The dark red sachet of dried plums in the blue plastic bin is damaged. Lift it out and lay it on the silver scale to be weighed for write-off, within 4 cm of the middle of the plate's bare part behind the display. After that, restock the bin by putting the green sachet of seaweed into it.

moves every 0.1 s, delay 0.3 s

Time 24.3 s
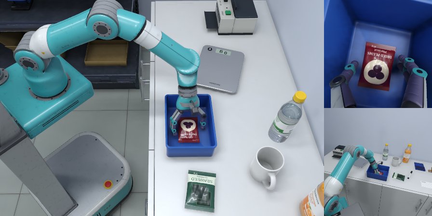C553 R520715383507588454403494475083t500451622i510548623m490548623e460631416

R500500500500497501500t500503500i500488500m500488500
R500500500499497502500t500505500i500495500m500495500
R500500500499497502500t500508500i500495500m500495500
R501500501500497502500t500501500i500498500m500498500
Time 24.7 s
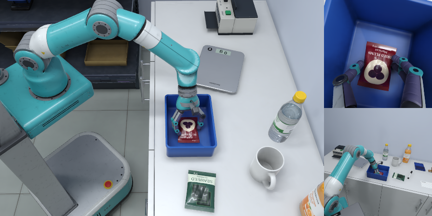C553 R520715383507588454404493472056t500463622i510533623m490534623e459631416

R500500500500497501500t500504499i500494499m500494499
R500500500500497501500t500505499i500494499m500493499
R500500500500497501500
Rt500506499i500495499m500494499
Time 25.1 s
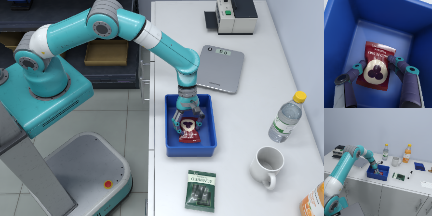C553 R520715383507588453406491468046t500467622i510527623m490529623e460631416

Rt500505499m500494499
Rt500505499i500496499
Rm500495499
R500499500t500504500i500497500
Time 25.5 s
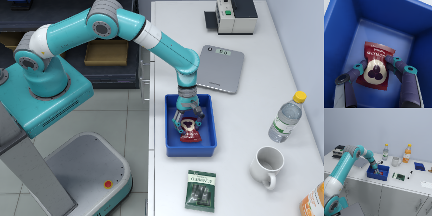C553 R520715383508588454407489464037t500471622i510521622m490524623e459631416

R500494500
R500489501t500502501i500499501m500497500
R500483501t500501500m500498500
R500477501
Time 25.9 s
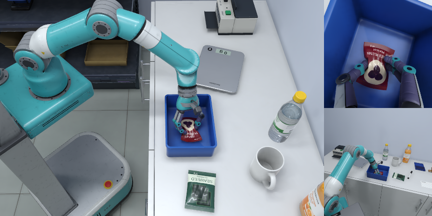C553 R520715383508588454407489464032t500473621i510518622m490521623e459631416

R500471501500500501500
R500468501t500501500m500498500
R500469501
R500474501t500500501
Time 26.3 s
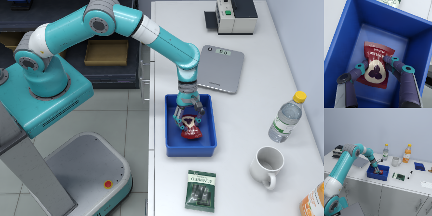C553 R520710383508588454407489464031t500474622i510518623m490521623e457628416

R500485501
hold
Rt500501499
hold
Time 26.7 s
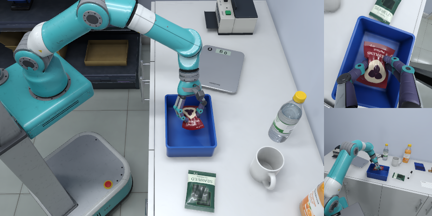C553 R520696384507588454407489464031t500473622i510518623m490521623e454623417

hold
R503496508497498499500t500501500
R508493518495495499500
R513493530492491498500
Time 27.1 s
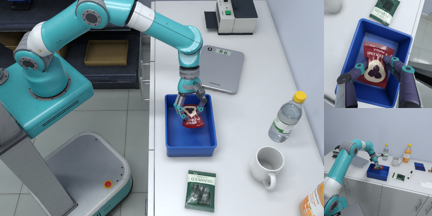C553 R520695384507588454407489464032t500472622i510517623m490520623e454623417

R517496537491488497500
R520498543490486496500
R522500547489486495500
R524501549491485495500
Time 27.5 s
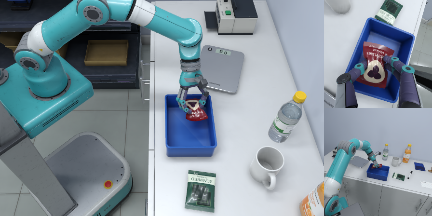C553 R523693390512585449410488459032t500472622i510517623m490520623e454623422

R524500550494484496500
R524500550497484497500
R524500550500484498500
R524500550503484500500
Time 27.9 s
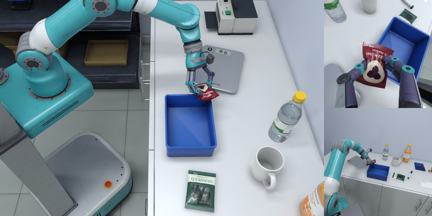C553 R532692409528576441419486443032t500472622i510517623m490520623e455625433

R524503549505484502500
R523512546506485503500
R521522541506486504500
R516531529505490503500
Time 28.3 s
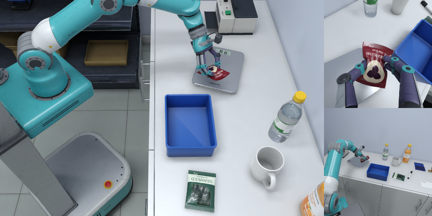C553 R541692430542575448433487427032t500472622i510517623m490520623e457630442

R510536517503494502500
R504531508
R501521503501498500500
R500512500
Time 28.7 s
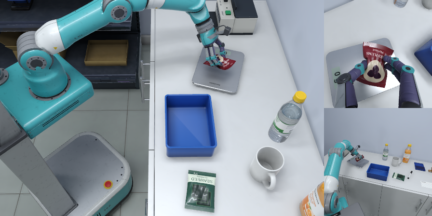C553 R549700447546580462448489415032t500472622i510517623m490520623e462643447

R500507499
R501504500
hold
R500500500
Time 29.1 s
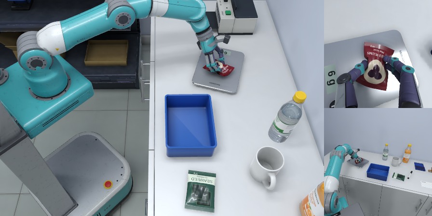C553 R550710449547581464451490413032t500472622i510517623m490520623e464648448

hold
hold
R500500500501502499500t500499500i500503501m500501500
R500499500501503499500t500489502i500516503m500514502
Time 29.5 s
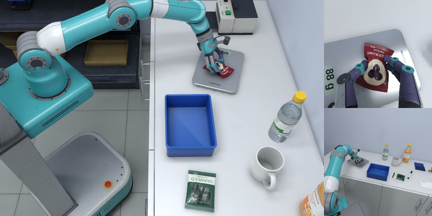C553 R551711449547581465451490413032t500472622i510517623m490520623e464649448

R500499500501502499500t500478501i500532502m500528501
Rt500472499i500536499m500531499
Rt500479498m500526498
Rm500515498
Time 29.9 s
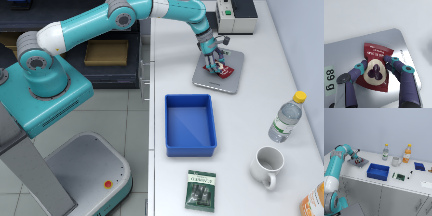C553 R551711449547581464449492414037t500470623i510521624m490523624e464649448

hold
R500496500t500498500
R500485499500501500500
R499473494
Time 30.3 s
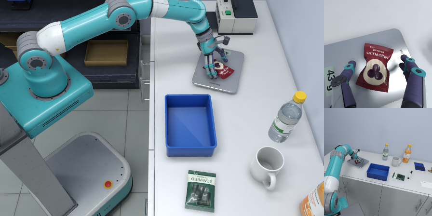C553 R551711449547581464449492415096t500444622i510555624m490554624e464649448

R497463485499503499500
R494462473498505497500
R491470460496508496500
R488482450496510495500
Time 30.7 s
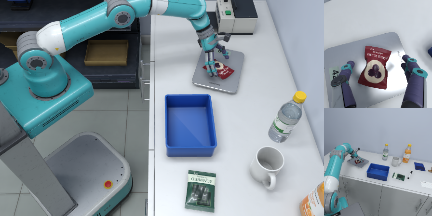C553 R551707449547581464448492415100t500442622i510556623m490557623e463646447

R488492445495512495500
R487498443495512495500
R488501443495512496500
R487501443495511497500
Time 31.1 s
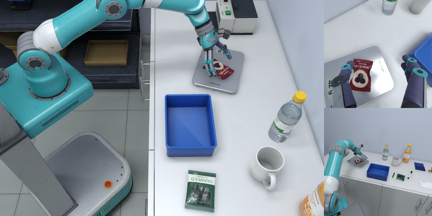C553 R547693433547576456439492421100t500442622i510556623m490557623e459633441

R488500443496511497500
R488500443497511498500
R488500443499512499500
R488500443500512500500
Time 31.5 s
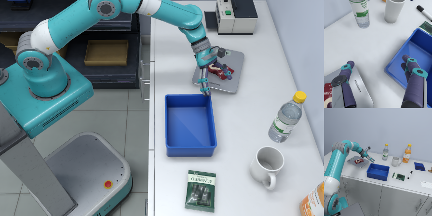C553 R543692409544570444427492432100t500442622i510556623m490557623e457628432

R488500442501512501500
R488500442502511501500
R488499442503511501500
R488499443505511501500
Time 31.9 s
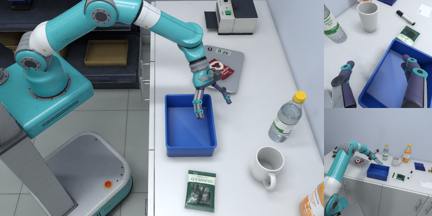C553 R538692385535569436417492445100t500442622i510556623m490557623e457627422

R488500443506512502500
R489502443506512502500
R489506443506511501500
R490514449505510501500
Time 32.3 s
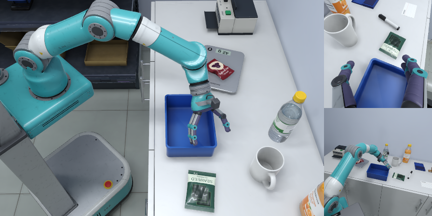C553 R533692361524572435409493459100t500442622i510556623m490557623e458630411

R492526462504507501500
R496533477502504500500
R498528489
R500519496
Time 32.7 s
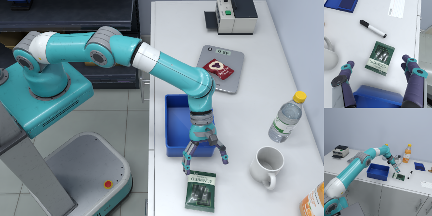C553 R528695338512579439404494473100t500442622i510556623m490557623e461643398

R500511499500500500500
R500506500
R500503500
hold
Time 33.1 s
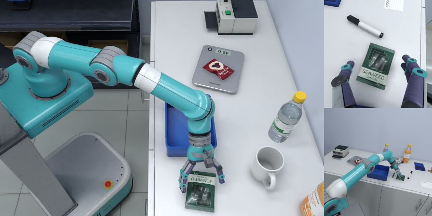C553 R527706332509580440403494477100t500442622i510556623m490557623e462653393

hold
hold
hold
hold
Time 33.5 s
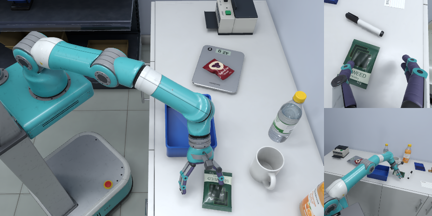C553 R527708332509580441403494477100t500442622i510556623m490557623e462654393

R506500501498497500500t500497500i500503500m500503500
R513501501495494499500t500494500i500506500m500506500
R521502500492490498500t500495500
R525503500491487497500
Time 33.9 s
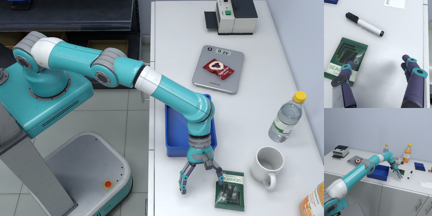C553 R527708332509580441403494477100t500442622i510556623m490557623e462654393

R526508500491487497500
R523512500492488497500
R514516500495492498500
R506516500
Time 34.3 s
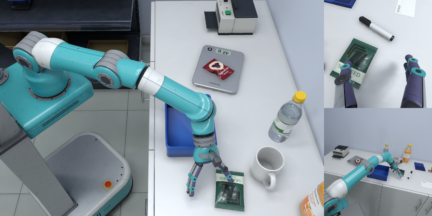C553 R534709332519574435407493465106t500436622i510563623m490563623e464657395

R501512500
R500508500
R500504500
hold
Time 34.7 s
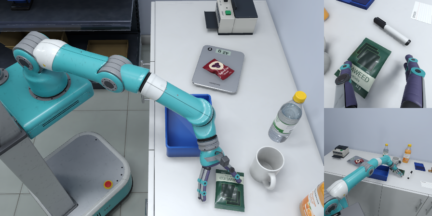C553 R541714332529568433411493455106t500436622i510563623m490563623e465664395

hold
hold
hold
hold
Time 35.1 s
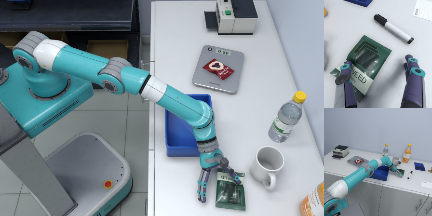C553 R541716332529568433411494455106t500436622i510563623m490563623e465665395

R495499499
R489498499
R482498498502500501500
R476499498503500502500t500501500
R470499498504500502500
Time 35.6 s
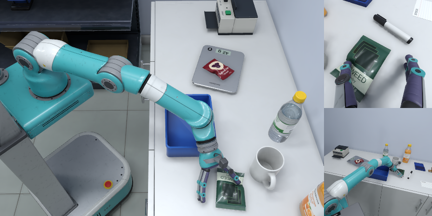C553 R540716332529568433411494455106t500436622i510563623m490563623e465663395

R467498498505501502500
R472489498505501502500
R484481499
R502481500502503501500
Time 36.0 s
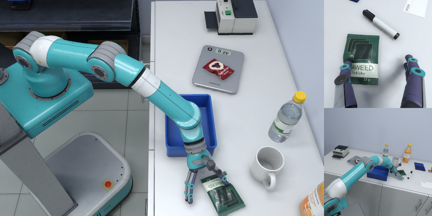C553 R530715331528571436411494455106t500437622i510563623m490563623e461649393

R517486502502506501500
R521493502502506501500
R516497502501504501500
hold
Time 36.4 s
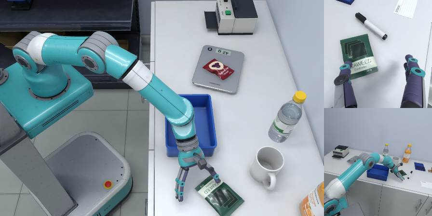C553 R526709331525574438410494457106t500437622i510563623m490563623e457640393

R503499501
hold
R500500500
R500501500t500504500i500495500m500496500
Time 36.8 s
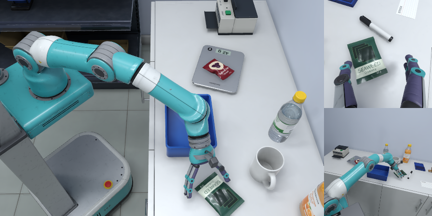C553 R531708331521576438408494462106t500437622i510563623m490563623e461649394

R503500499500497500500t500503501i500497501m500498501
R506500498500493500500t500506502i500495502m500495502
R509501496500488500500t500501500i500499500m500500499
R512502496500485500500t500504501i500497501m500497501
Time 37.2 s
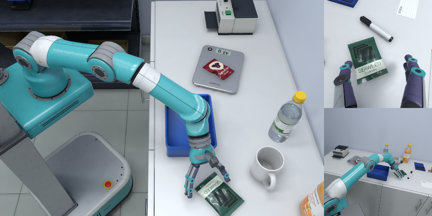C553 R531708331521575438408494461106t500439622i510560623m490561623e461649394

R514503495500483500500t500504501i500496501m500497501
R515503494500482500500t500499499i500502499m500501499
R514507494500483499500t500501500i500499500m500498500
R511513496500486499500t500497498i500502498m500501498
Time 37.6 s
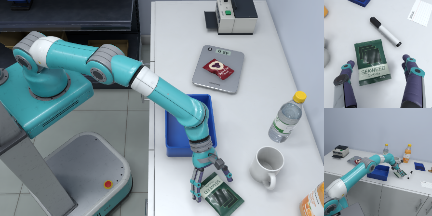C553 R536708330531576442416494446101t500442623i510557624m490558624e461650392

R506515498t500501500i500499500m500501500
R502515499500497500500t500498499i500501499m500501499
R501511500
R500507500
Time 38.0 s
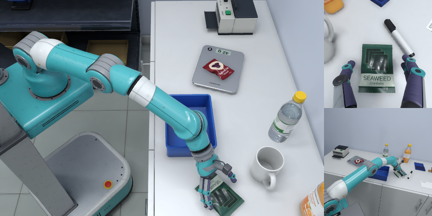C553 R541712328543576451430494429100t500443623i510557624m490557624e460655388

hold
hold
R500500500
hold
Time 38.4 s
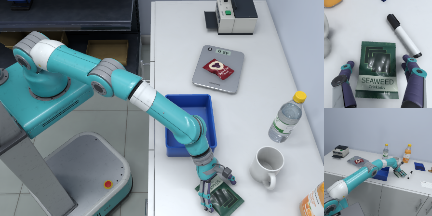C553 R541716328544576451430494428101t500442622i510557623m490558623e461658388

Rt500505500i500496500m500496500
Rt500512500i500488500m500488500
R500500500499499501500t500512500i500488500m500488500
R500499500t500509500i500489500m500489500
R500499500499499501500t500506500i500489500m500488500
R500499500499499501500i500488500m500488500
R500500501499498501500t500505500i500489500m500488500
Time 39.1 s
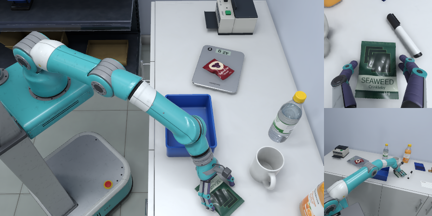C553 R541716328544575451431493428083t500451623i510548623m490549623e461658388

R500500501499498501500t500507500i500495500m500495500
R500500500499498501500t500509500i500496500m500495500
R500500500499498501500t500509500
R500500500499498501500t500499500i500497500m500497500
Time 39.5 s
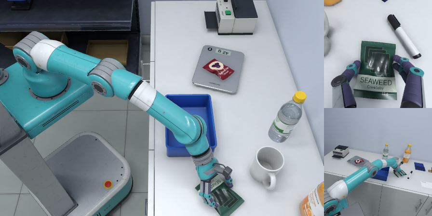C553 R541716328543575451432491427066t500456623i510536623m490537623e461658388

R500500500499498501500t500502499i500494499m500494499
R501500500499498501500t500503499i500493499m500492499
hold
R500500500t500506500i500495500m500493500
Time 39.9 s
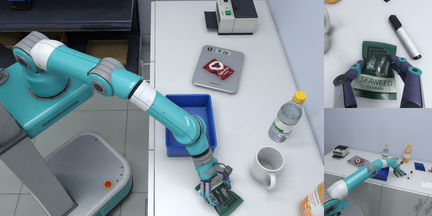C553 R541716328544575451434489425056t500463623i510533623m490534623e461658388

Rt500506500i500495500m500494500
Rt500504500
R500499500
R500495500m500497500
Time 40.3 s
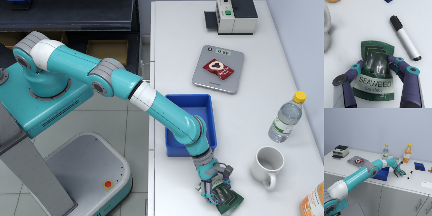C553 R541716328544575451436488424049t500464622i510526622m490529623e461658388

R500489500
R500482500t500501500
R500476501
R500474501
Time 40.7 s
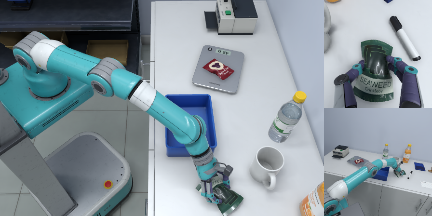C553 R541715328544575451436488424043t500467622i510523623m490526623e460658388

R500475500
R500483500m500499500
R500492500
hold
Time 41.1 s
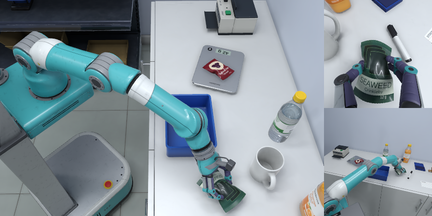C553 R541708328544575451436488424042t500467622i510523622m490525623e460653388

hold
R499489501500501500500
R498478505499502500500t500500501i500500501
R494471517498505499500
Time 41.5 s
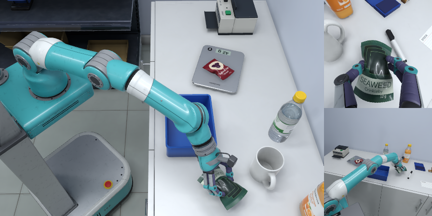C553 R541702328544575451436488424042t500467622i510523622m490525623e459651388

R489472530497509497500
R484480543496513496500t500501500
R481491551495516496500t500501499
R481498554498517498500
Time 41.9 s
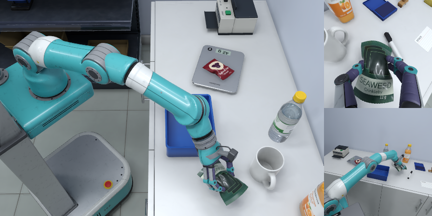C553 R540695331543574449433487427043t500466623i510523623m490525623e458644391

R481499554501517500500
R481500552506517502500
R481501550510517504500
R483504546513516505500
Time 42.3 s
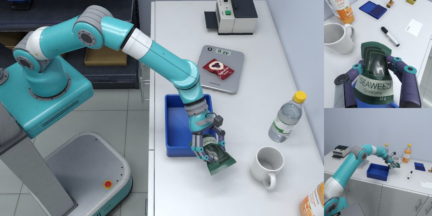C553 R534690347537569438421488440043t500467622i510523623m490525623e454627405

R485509542514514504500
R486524537514512503500
R489538530512510502500
R493546518508507502500
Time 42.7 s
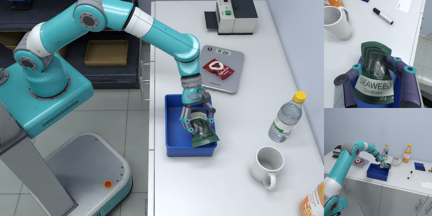C553 R525690370518577439409490460043t500466622i510523623m490525623e453623415

R497544508
R499534502
R500522501
R500512500
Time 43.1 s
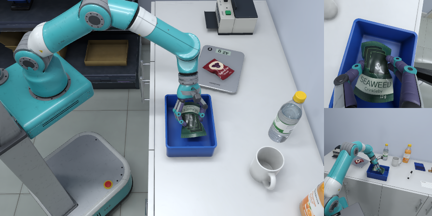C553 R520703383508586450404493472043t500466622i510523623m490525623e456626417

R500507500
hold
R500501500
hold
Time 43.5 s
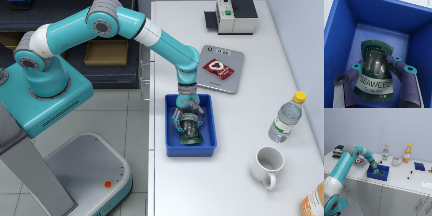C553 R520714383507587450404492473043t500466622i510523623m490525623e459630417

hold
Rt500499500i500502500m500501500
R500499500500501499500t500494501i500511501m500509501
Rt500488500i500520500m500518500
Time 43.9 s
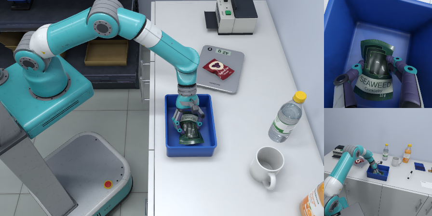C553 R519714383507587450404492473043t500466622i510523623m490525623e460631417

R500498500t500488500i500522500m500519500
R500493500t500491500i500516499
R500486501t500495500m500508499
R500477501
